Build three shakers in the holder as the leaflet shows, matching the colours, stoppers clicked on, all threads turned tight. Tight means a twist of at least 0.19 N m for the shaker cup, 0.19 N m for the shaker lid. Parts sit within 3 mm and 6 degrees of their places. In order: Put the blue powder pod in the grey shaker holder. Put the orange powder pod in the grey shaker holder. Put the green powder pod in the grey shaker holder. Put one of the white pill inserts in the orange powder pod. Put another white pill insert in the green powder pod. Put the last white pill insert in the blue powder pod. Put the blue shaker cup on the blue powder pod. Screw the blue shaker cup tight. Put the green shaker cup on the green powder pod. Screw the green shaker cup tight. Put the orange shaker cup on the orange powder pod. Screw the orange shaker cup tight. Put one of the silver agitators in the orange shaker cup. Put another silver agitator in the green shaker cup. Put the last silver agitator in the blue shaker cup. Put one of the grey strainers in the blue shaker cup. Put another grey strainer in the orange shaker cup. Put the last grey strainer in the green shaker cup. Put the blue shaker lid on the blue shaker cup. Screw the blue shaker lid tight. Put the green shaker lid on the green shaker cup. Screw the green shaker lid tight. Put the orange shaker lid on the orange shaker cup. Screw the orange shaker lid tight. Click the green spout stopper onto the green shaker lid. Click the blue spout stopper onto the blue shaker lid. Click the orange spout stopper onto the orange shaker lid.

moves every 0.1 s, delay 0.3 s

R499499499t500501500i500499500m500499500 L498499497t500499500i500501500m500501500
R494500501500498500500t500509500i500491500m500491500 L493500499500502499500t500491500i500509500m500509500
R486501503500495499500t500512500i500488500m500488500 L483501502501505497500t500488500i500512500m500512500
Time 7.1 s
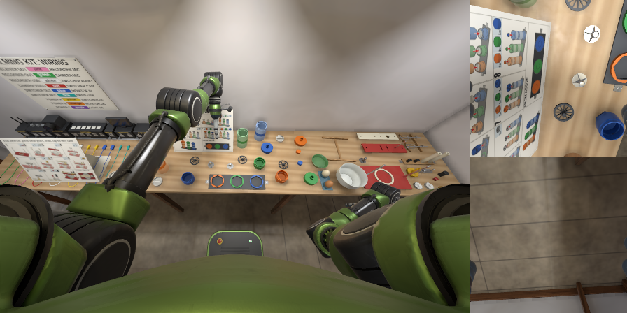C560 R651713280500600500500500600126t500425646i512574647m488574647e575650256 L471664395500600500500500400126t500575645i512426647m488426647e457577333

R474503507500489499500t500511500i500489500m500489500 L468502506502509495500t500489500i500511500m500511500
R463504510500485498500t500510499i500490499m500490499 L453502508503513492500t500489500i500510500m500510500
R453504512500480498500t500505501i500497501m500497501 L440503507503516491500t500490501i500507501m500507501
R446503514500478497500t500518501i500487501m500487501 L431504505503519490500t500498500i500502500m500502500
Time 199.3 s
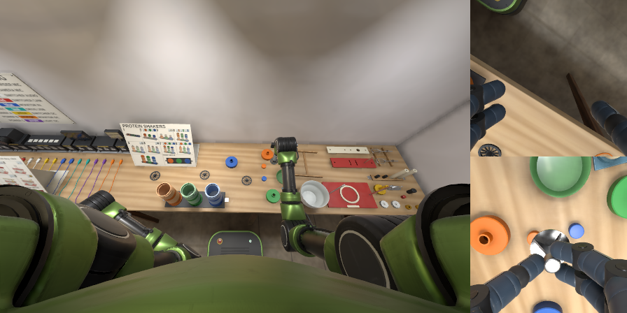C560 R548690358501600500488500401006t500488646i512510646m488512647e551653256 L366687270500600500412500452076t500547646i512454647m488454647e453653236

R433483472500483500500
R434484470500484501500
R435484468500484501500
R436485465499484501500
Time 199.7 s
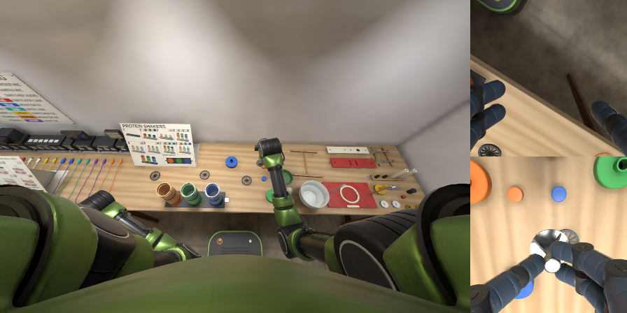C560 R524684350501600499508499400006t500488646i512510646m488512647e549653254 L366687270500600500412500452076t500547646i512454647m488454647e453653236

R437485463499484501500
R438486461499484501500
R439487460499485501500
R440489458499485501500
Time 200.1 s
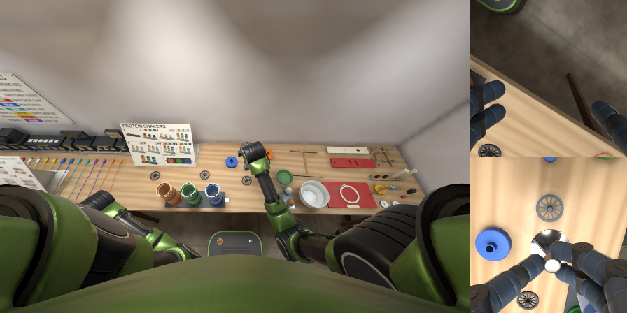C560 R506680341501600500523499403006t500488646i512510646m488512647e547653252 L366687270500600500412500452076t500547646i512454647m488454647e453653236

R441491456499485501500
R442494454500485501500
R445500454500486501500
R451509457500487501500
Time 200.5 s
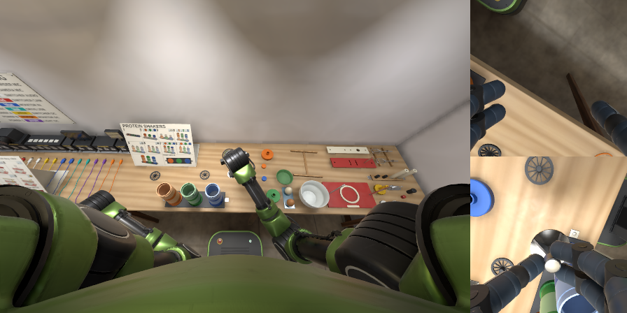C560 R487676329501600499539499408006t500488646i512510646m488512647e544653252 L366687270500600500412500452076t500547646i512454647m488454647e453653236

R465521468499490501500
R481532481
R493538491
R499537496
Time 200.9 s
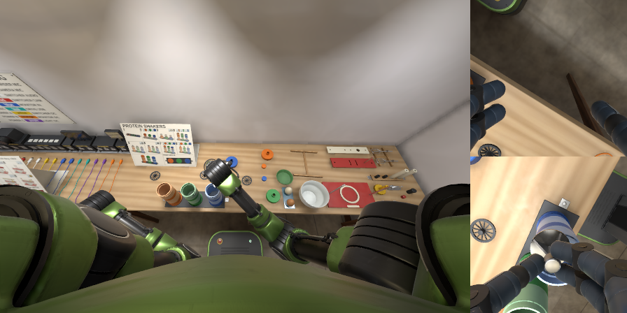C560 R469678315501600499553499415006t500488646i512510646m488512647e542653251 L366687270500600500412500452076t500547646i512454647m488454647e453653236

R501527498
hold
hold
hold
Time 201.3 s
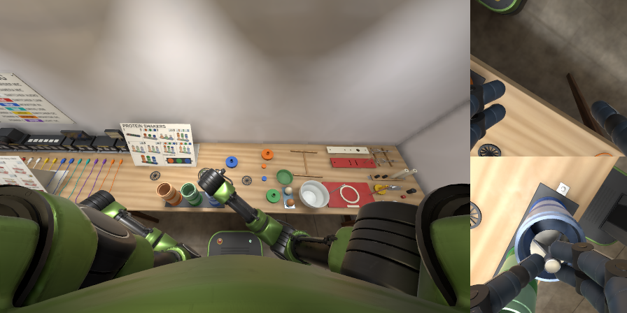C560 R467689313501600498555498417006t500488646i512510646m488512647e544653249 L366687270500600500412500452076t500547646i512454647m488454647e453653236

hold
hold
hold
hold
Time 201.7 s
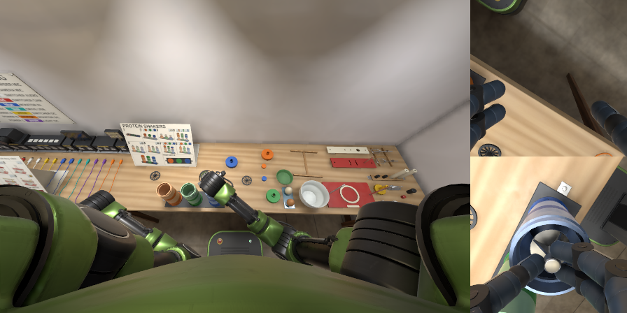C560 R467691313500600499555499417006t500488646i512510646m488512647e544653249 L366687270500600500412500452076t500547646i512454647m488454647e453653236

R502499499
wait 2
R502501500500498500500
R503503500500497500500t500503499m500495498
Rt500501500i500499500m500498500
R502502499500498500500t500499500i500501500m500501500
Rt500498500i500502500m500502500
Rt500497500i500504500m500503500
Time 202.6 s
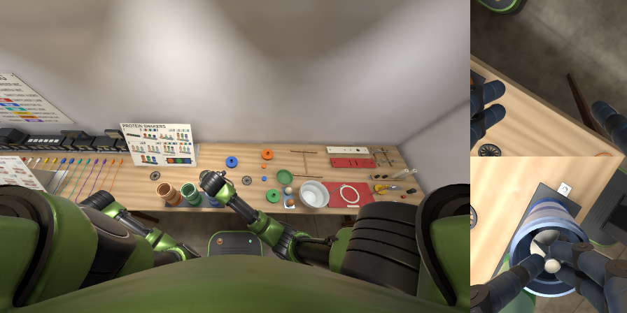C560 R467691313501600499557498418006t500488646i512510646m488512647e545653249 L366687270500600500412500452076t500547646i512454647m488454647e453653236

Rt500497500i500504500m500504500
Rt500497500m500502500
Ri500502500m500501499
hold
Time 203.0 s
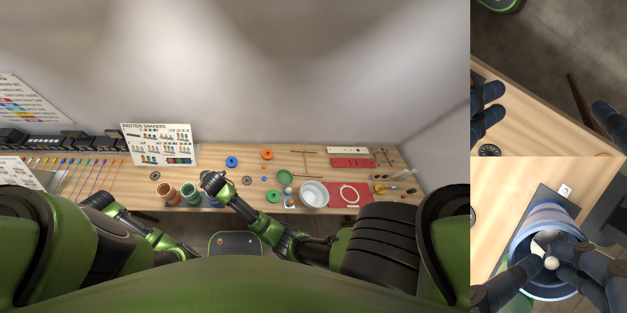C560 R467692313501600498558498418012t500485646i512513646m488515647e545653249 L366687270500600500412500452076t500547646i512454647m488454647e453653236

hold
hold
Rm500499500
hold
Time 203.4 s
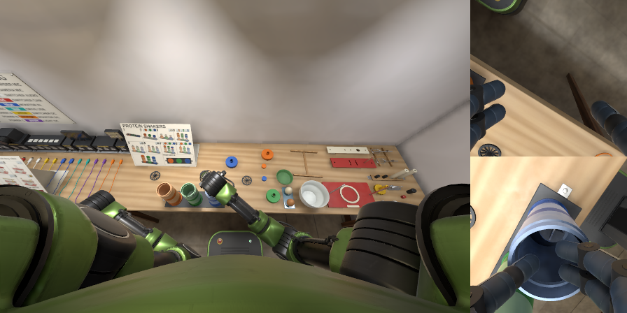C560 R467692313501600498558498418015t500483646i512515646m488516647e545653249 L366687270500600500412500452076t500547646i512454647m488454647e453653236

hold
R501490499
R501481499
R500476500500504499500
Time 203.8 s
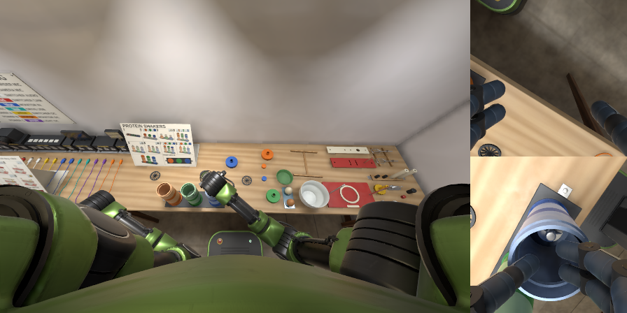C560 R467692313501600499558498418015t500483646i512515646m488515647e545653249 L366687270500600500412500452076t500547646i512454647m488454647e453653236

R498477501499509498500
R497482501499516497500
R495487502499520497500
R495492502500522496500
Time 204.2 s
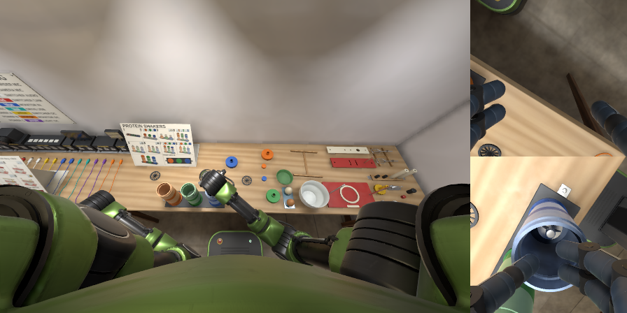C560 R467687313501600499556498417015t500483646i512515646m488515647e543653250 L366687270500600500412500452076t500547646i512454647m488454647e453653236

R494495502500523496500
R495497502500524495500
R494497502500524496500
R495498503501524495500
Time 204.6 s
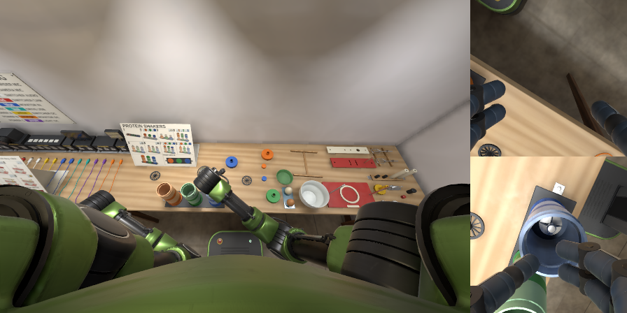C560 R466683314505600497535496407015t500483646i512515646m488515647e538652253 L366687270500600500412500452076t500547646i512454647m488454647e453653236

R495498503501524495500
R495499502501523495500
R495499502501523495500
R495499502501523496500
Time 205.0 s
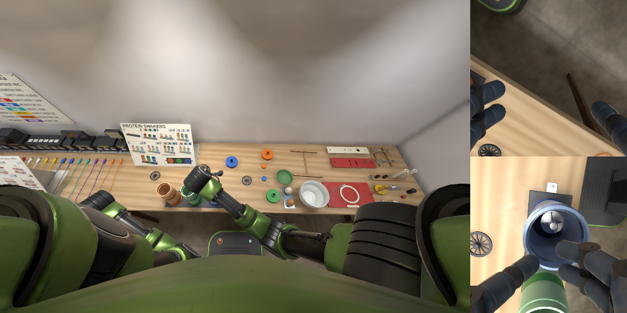C560 R464682315509600495510495401015t500483646i512515646m488515647e531650256 L366687270500600500412500452076t500547646i512454647m488454647e453653236

R495499502502524495500
R495499502502524495500
R495498502502523495500
R496498502502520496500
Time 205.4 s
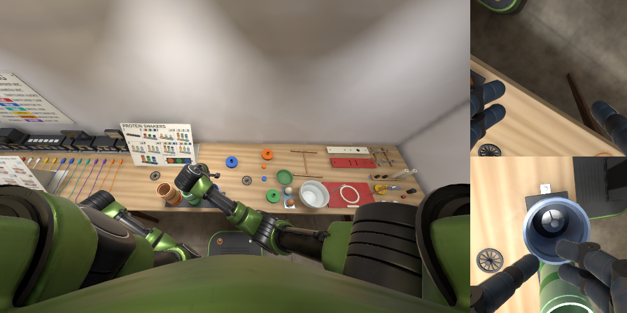C560 R462682316512599494485496401015t500483646i512515646m488515647e525648260 L366687270500600500412500452076t500547646i512454647m488454647e454653236

R497499502502516497500
R498499501501510498500
hold
hold
